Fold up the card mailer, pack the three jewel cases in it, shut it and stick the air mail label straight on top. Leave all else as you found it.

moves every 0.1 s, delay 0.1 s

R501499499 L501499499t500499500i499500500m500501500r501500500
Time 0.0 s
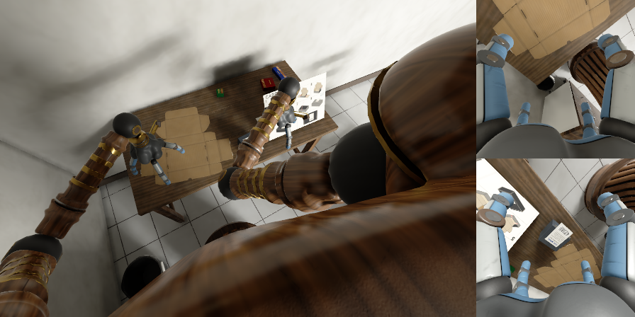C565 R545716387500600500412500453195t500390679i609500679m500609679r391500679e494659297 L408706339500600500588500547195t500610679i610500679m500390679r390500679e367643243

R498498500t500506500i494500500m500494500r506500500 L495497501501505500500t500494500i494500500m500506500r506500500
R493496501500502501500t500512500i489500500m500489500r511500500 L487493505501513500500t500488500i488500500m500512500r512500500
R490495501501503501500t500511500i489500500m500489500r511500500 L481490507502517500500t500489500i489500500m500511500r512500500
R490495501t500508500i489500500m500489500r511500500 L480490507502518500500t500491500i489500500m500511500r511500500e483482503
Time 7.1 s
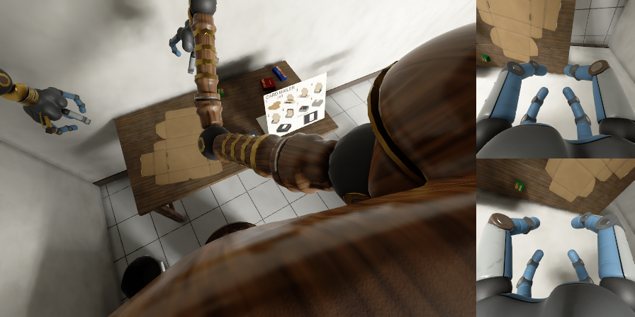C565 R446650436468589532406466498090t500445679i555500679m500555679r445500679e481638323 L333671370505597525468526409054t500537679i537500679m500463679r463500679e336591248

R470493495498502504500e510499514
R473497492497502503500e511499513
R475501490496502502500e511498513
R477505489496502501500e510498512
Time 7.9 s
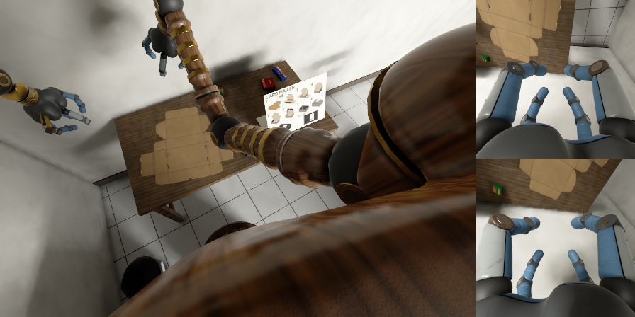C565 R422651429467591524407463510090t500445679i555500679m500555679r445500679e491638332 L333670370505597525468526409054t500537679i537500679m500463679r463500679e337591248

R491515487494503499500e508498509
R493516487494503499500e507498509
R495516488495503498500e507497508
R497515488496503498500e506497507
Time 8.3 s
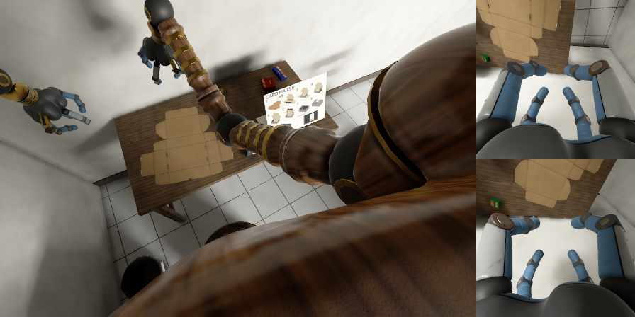C565 R416658423470594519407467518090t500445679i555500679m500555679r445500679e495639335 L333670370505597525468526409054t500537679i537500679m500463679r463500679e336591248

R499514489496503499500e506498506
R500514490496503499500e504498506
R501512492497502498500e503497506
R501510493497501498500e502496506
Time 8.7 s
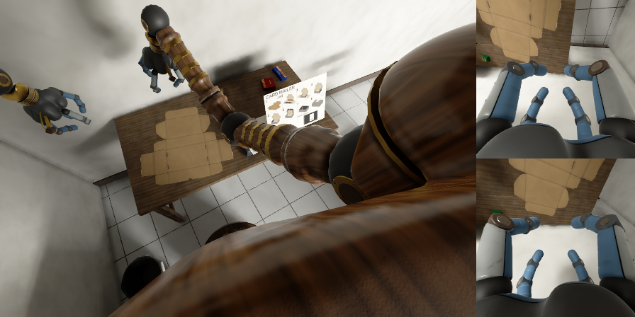C565 R415665418474596514407471525090t500445679i555500679m500555679r445500679e498639336 L333671370505597525468526409054t500537679i537500679m500463679r463500679e336591248

R502507495498502499500e501497505
R502505495e500497504
R502503496499500500500e499496503
R502500498499500500500e497495504
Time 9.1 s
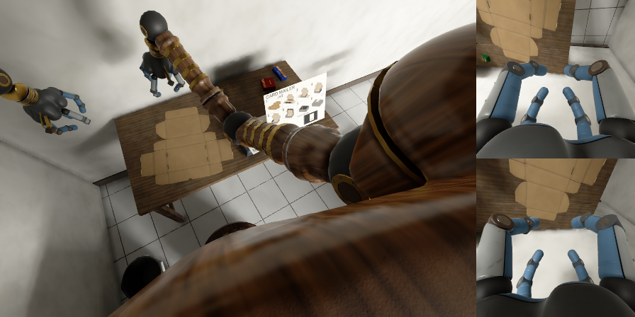C565 R415669416477597512407474528090t500445679i555500679m500555679r445500679e500640337 L333671370505597525468526409054t500537679i537500679m500463679r463500679e337591247

hold
hold
hold
hold
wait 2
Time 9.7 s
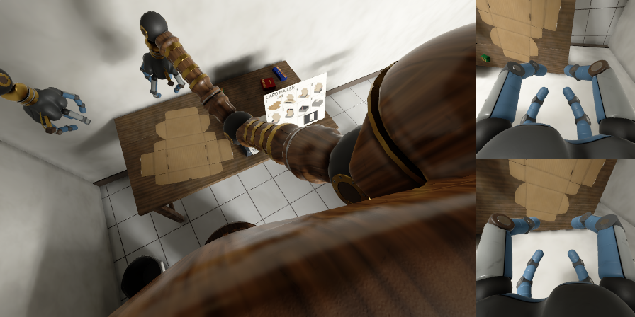C565 R415670415477597511407475528090t500445679i555500679m500555679r445500679e500640337 L333671370505597525468526409054t500537679i537500679m500463679r463500679e336591248

hold
B500501498
B498504488
B495510471
B493516455
L503498499500500501500 B492520446
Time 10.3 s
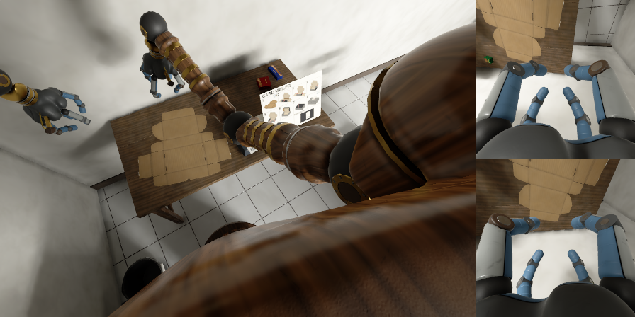C565 R415670415477597511407475528090t500445679i555500679m500555679r445500679e500640337 L333671370505597525468526409054t500537679i537500679m500463679r463500679e337591247

B492521445
B492519450
B494514462
B497507479
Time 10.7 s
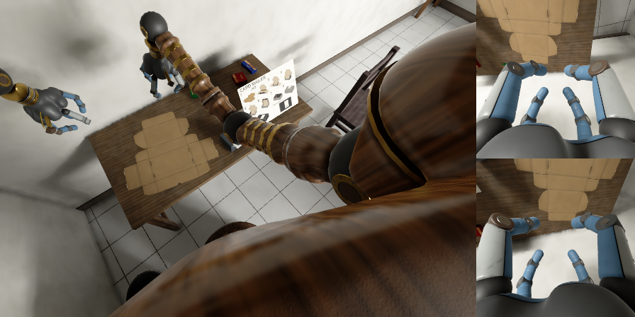C565 R415670415477597511407475528090t500445679i555500679m500555679r445500679e500640337 L333670370505597525468526409054t500537679i537500679m500463679r463500679e336591248

hold
hold
hold
hold
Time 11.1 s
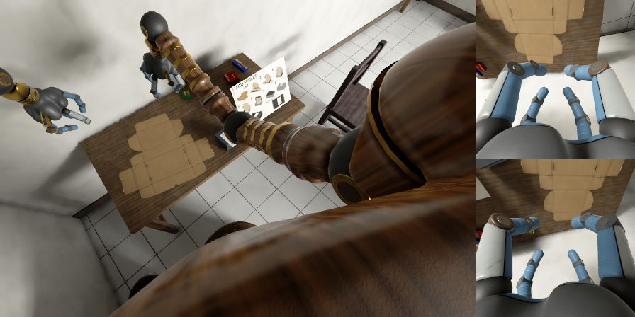C565 R415670416477597511407475528090t500445679i555500679m500555679r445500679e500640338 L333671371505597525468525409054t500537679i537500679m500463679r463500679e337591248

hold
hold
hold
R502499500
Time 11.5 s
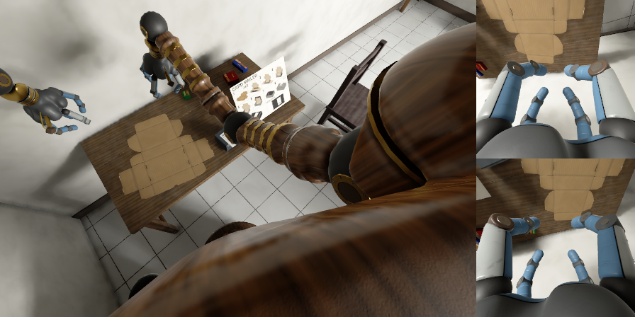C565 R415670415477597511407475528090t500445679i555500679m500555679r445500679e500640337 L333671370505597525468526409054t500537679i537500679m500463679r463500679e336591247

hold
hold
R502500499 L502500499
R502503498e498501502 L502503499e502505505
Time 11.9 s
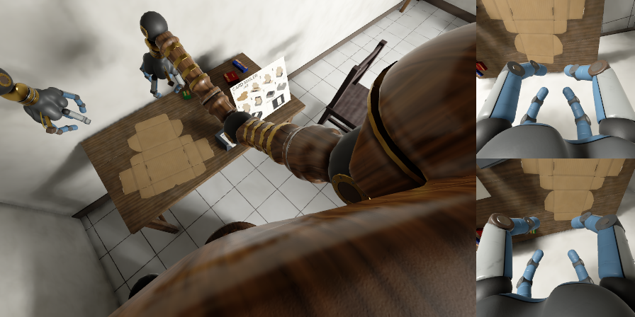C565 R415670415477597511407475528090t500445679i555500679m500555679r445500679e500640337 L333671370505597525468526409054t500537679i537500679m500463679r463500679e337591248

R502508498e497505503 L502507499e502510506
R501512499e497509503 L501511499e502514506
R501515500e497512503 L501515499e502517506
R502519500e498515503 L502518500e502520506
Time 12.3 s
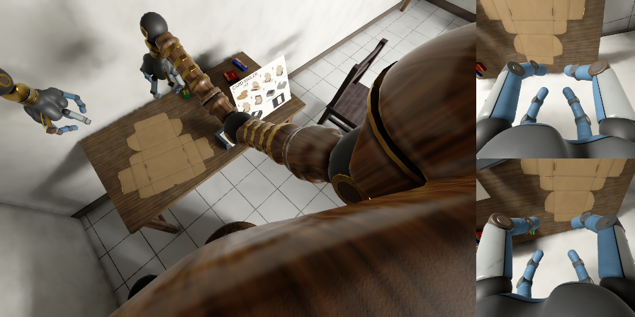C565 R415670415477597511407475528090t500445679i555500679m500555679r445500679e500640337 L333671370505597525468526409054t500537679i537500679m500463679r463500679e336592248

R502522500e498517502 L502521500e503523506
R502524499e498518501 L502523499e503524506
R502521499e498517502 L502521499e502522505
R502519499e498517503 L502519499e502522505
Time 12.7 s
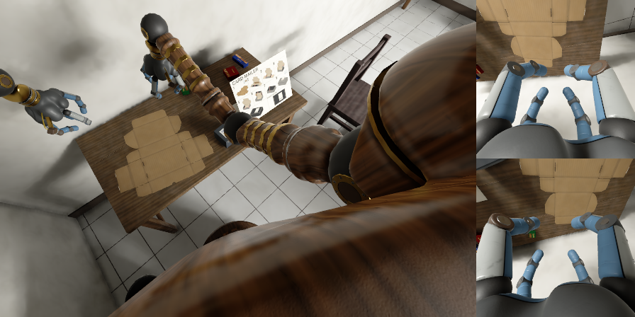C565 R415671415477597511407475528090t500445679i555500679m500555679r445500679e500640337 L333672370505597525468525409054t500537679i537500679m500463679r463500679e337592248

R502518499e498517503 L502519499e502522505
R502519499e497517503 L502519499e502522506
R502519500e497517503 L501519499e502521506
R501520500e497517503 L501520500e502522506
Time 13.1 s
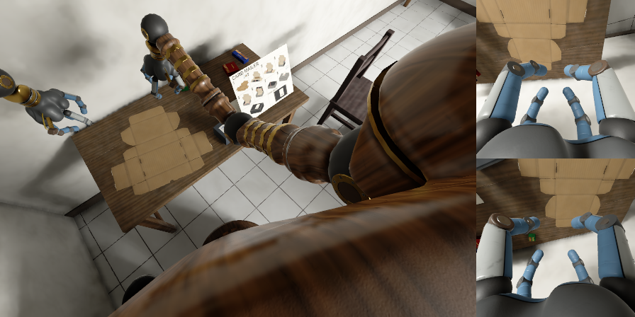C565 R415671415477597511407475528090t500445679i555500679m500555679r445500679e500640337 L333672370505597525468526409054t500537679i537500679m500463679r463500679e337592248

R501521500e498517502 L502520500e502523506
R502519499e498517502 L502518499e502522505
R502519499e498517502 L502519499e502521505
R502519499e498517503 L502519499e502521505
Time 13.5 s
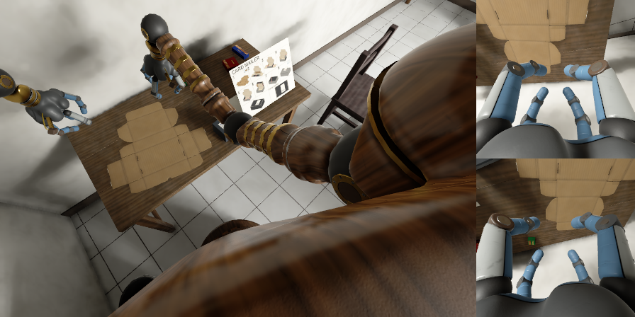C565 R415671415477597511407475528090t500445679i555500679m500555679r445500679e500640337 L333672370505597525468526409054t500537679i537500679m500463679r463500679e337592248

R502520499e498517502 L502519499e502522506
R502519500e498516502 L501518499e502521505
R501518499e498516503 L502517500e502520506
R501518499e498517503 L502518500e502521506
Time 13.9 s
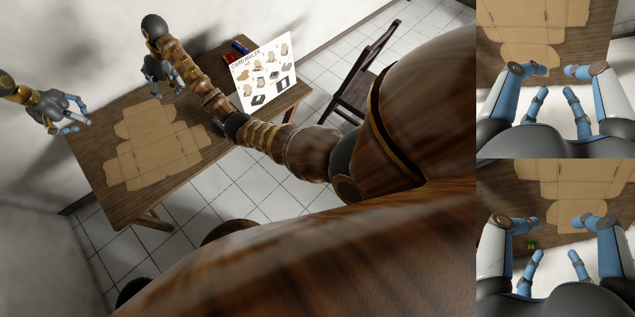C565 R415672415477597511407475528090t500445679i555500679m500555679r445500679e500640337 L333672370505597525468526409054t500537679i537500679m500463679r463500679e337593248

R502519500e498518502 L502520499e502522505
R502520500e498517502 L501520499e502522505
R501520499e498517502 L501519499e502521505
R502519499e498517502 L502518499e502521505
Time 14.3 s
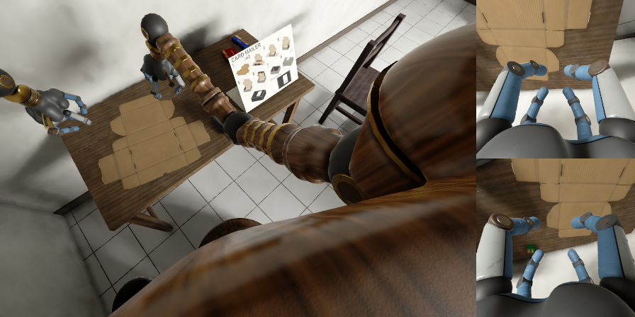C565 R415671415477597511407475528090t500445679i555500679m500555679r445500679e500640337 L333672370505597525468526409054t500537679i537500679m500463679r463500679e337592248

R502519499e498517502 L502519500e502521505
R501519499e498517502 L502519500e502521506
R501519500e498517502 L502518499e502521505
R502518500e498517502 L501517499e502521505
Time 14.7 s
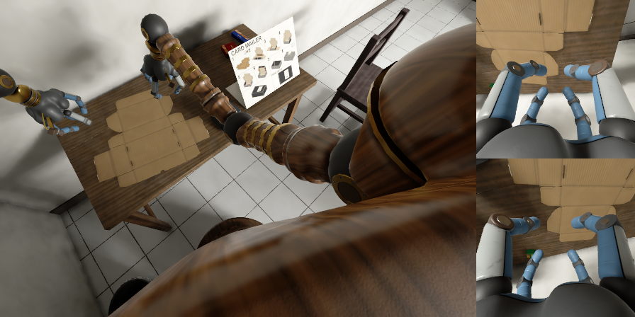C565 R415671415477597511407475528090t500445679i555500679m500555679r445500679e500640337 L333672370505597525468526409054t500537679i537500679m500463679r463500679e337592248

R502519499e498517502 L501519499e502521505
R501518499e498517502 L502518500e502521505
R501515499e497516503 L502515500e501520505
R502511500e497513504 L501511499e501516505
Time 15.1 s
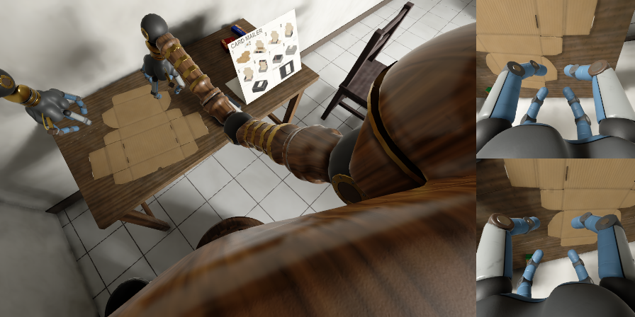C565 R415671415477597511407475528090t500445679i555500679m500555679r445500679e500640337 L333672370505597525468526409054t500537679i537500679m500463679r463500679e337592248

R502507500e498508503 L501506499e501510504
R501503499 L501502499
hold
R502500499
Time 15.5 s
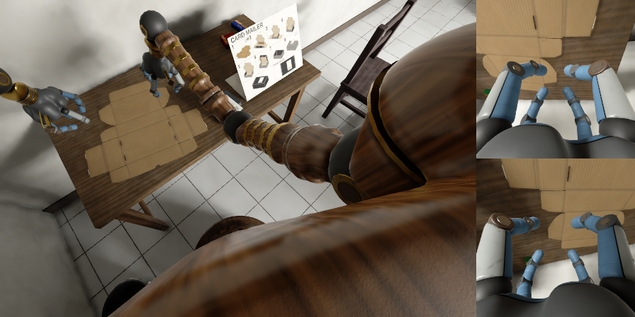C565 R415669415477597511407475528090t500445679i555500679m500555679r445500679e499639338 L333670370505597525468526409054t500537679i537500679m500463679r463500679e336591248

hold
hold
R501520500 L501520501
R501541500 L501540502
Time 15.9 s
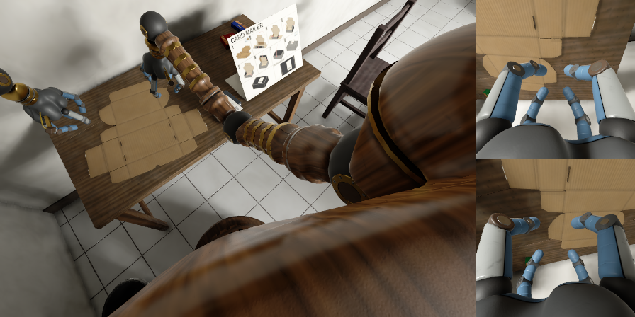C565 R414670416477597512407475528090t500445679i555500679m500555679r445500679e499640338 L332671371505597526468526409054t500537679i537500679m500463679r463500679e336591248

R501549501 L501548502e512524512
R501546501 L500546501e512521512
R501538499 L501538500e511518511
R502528498 L502528499e510515509
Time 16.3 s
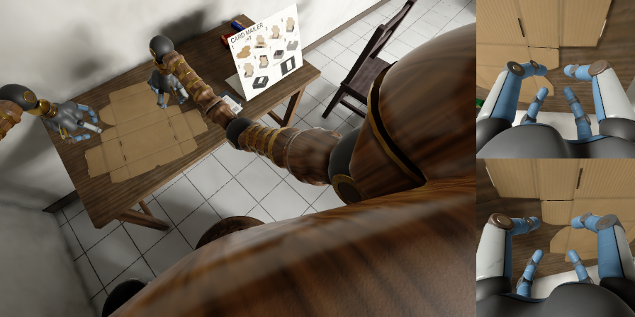C565 R414691416478597511407475528090t500445679i555500679m500555679r445500679e502643334 L332692371505597525468525409054t500537679i537500679m500463679r463500679e341601251

R502518498 L502517498
R502512498 L503511498500500501500
R502509498 L502508498
R502508498 L502508498
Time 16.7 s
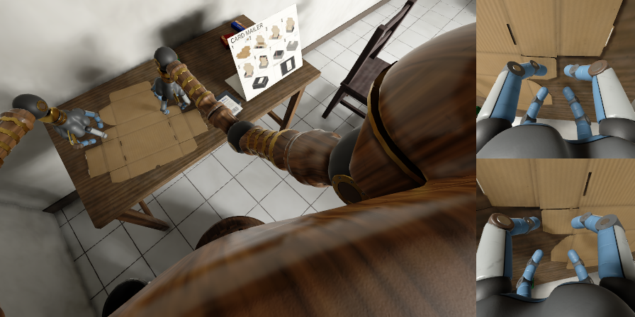C565 R415699416477597511407475528090t500445679i555500679m500555679r445500679e502645333 L333701371505597525468525409054t500537679i537500679m500463679r463500679e343606253

R502505499
hold
hold
R501502499t500499500 L502501500
R501504499 L501503500
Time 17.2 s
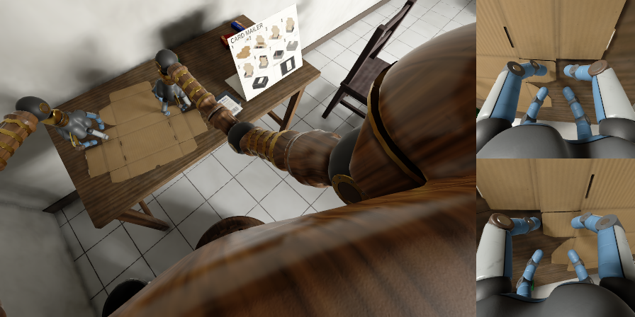C565 R415701415477597511407475528089t500446679i555500679m500555679r445500679e503646332 L332702371504597525468525409054t500537678i537500679m500463679r463500679e343607253

Rt500498500 Lt500501501
hold
Rt500497501
Lt500503502
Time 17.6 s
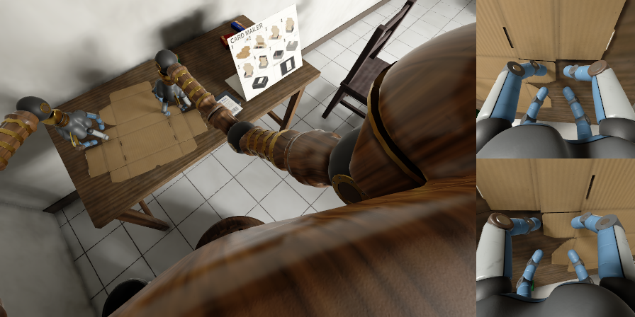C565 R414702416478597511407476528088t500447678i555500679m500555679r445500679e502646333 L332703371504597524468524409053t500535678i537500679m500463679r463500679e344607254

R501502499t500497502 L502501500
R503501496t500496502 L504500497t500504502
R504500493 L505499494
R504500494500501501500
Rt500495501 Lt500504501
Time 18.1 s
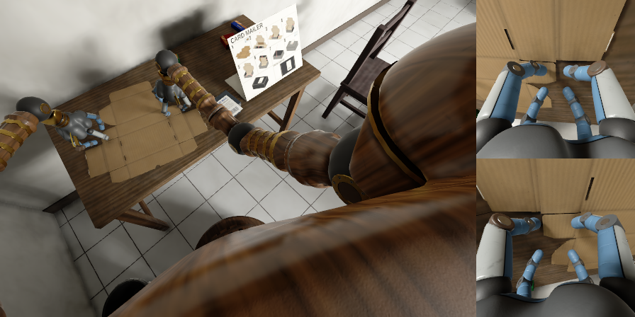C565 R415701414478597511407475528088t500447679i555500679m500555679r445500679e503647331 L333702370504597525468525409053t500536679i537500679m500463679r463500679e343607251

Lt500504501
L502500499t500504501
B499500500
B492499500
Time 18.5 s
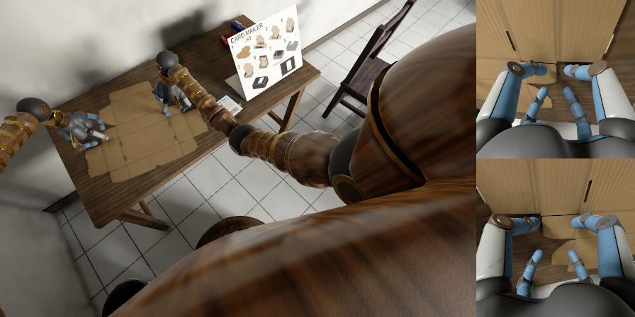C565 R415701414477597511407475529089t500446679i555500679m500555679r445500679e504647331 L333702369504597525468525409054t500537679i537500679m500463679r463500679e343607251

Rt500495501 B479498500
Lt500505502 B465496500
B454495499
Rt500493501 Lt500507503 B446495499
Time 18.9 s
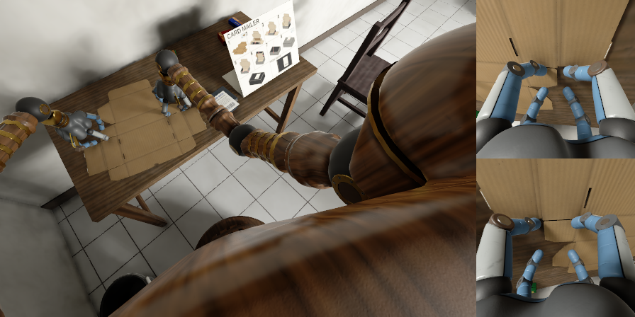C566 R416701413478597511407476529089t500447679i555500679m500555679r445500679e503647331 L334702368504597525468525409053t500536678i537500679m500463679r463500679e342607251

Rt500494501 B443494500
B444494500
B449495499
Rt500498500 Lt500502500 B458496499
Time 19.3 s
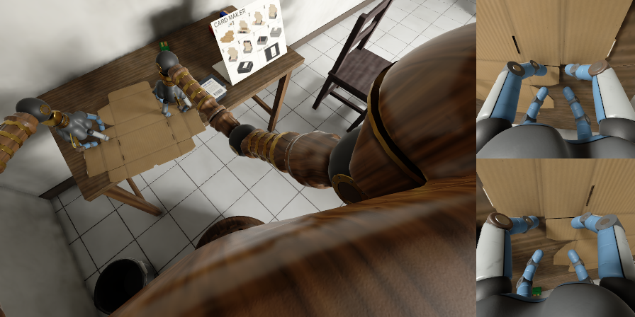C565 R415701414477597512407475528093t500443679i555500679m500555679r445500679e501648334 L333702370504597525468525409057t500539680i537500679m500463679r463500679e341607254

Rt500499500 B470497500
Lt500501500 B484498500
Rt500499501
Rt500500501
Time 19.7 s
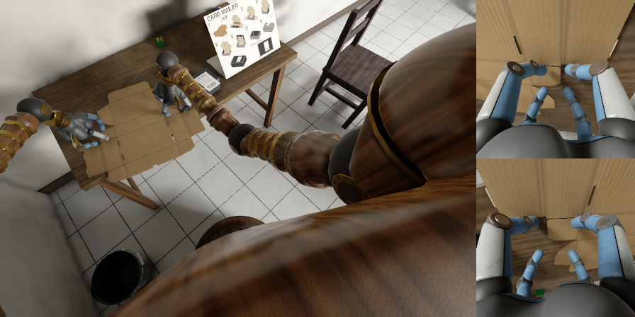C565 R415701415477597512408475529092t500443679i555500679m500555679r445500679e502647333 L333702371504597525468525409056t500539679i537500679m500463679r463500679e342608253

Lt500500501
Lt500501501
Lt500501501
Rt500501500
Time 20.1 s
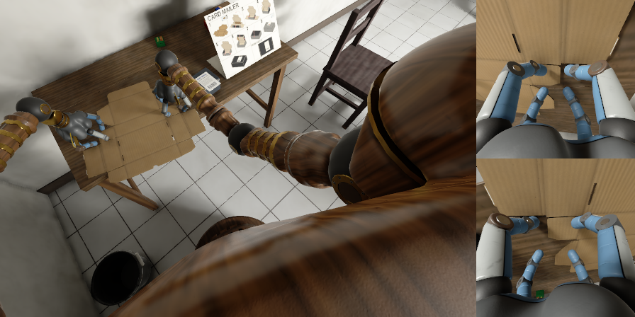C565 R416701414478597511407476529091t500444679i555500679m500555679r445500679e503647332 L333702370504597524468524408055t500538679i537500679m500463679r463500679e343607252

hold
hold
R496499499500497500500 L502499488500495500500
R492499499500494500500 L502499476500490500500
R490499498500493501500 L501499471501489500500t500501500
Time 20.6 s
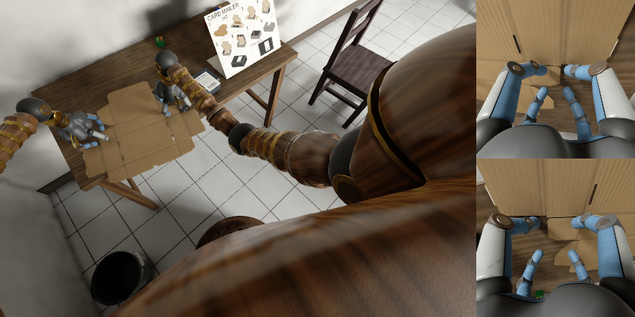C565 R415701414479597510407477527090t500445679i555500679m500555679r445500679e502646332 L333702367503597524471524408055t500537679i537500679m500463679r463500679e342607249

R490499498500493502500 L501499471501489500500
R490499498501492502500 L502500475500491500500e496503479
R491500498501492501500 L505500480500494500500
R490500499500493501500 L507499486
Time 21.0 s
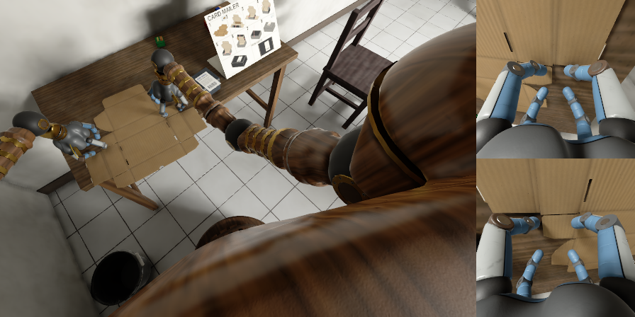C565 R410701413477597508404476516090t500445679i555500679m500555679r445500679e501644334 L334702356499597526486525404054t500536678i537500679m500463679r463500679e340610236

R491500500500494501500 L506499491500499499500t500502501
R495500500 L504500495t500502501
R499500499500499501500t500500499
hold
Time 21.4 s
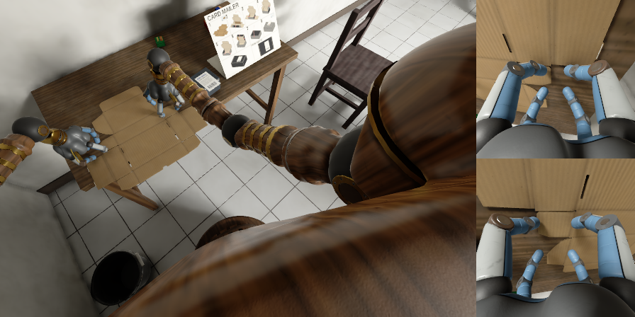C565 R406701413476597506403476508090t500445679i555500679m500555679r445500679e498641336 L335702351499597526489526404054t500537679i537500679m500463679r463500679e339611231

Lt500503501
L502499500
Le507513503
Rt500500501 Le514526500
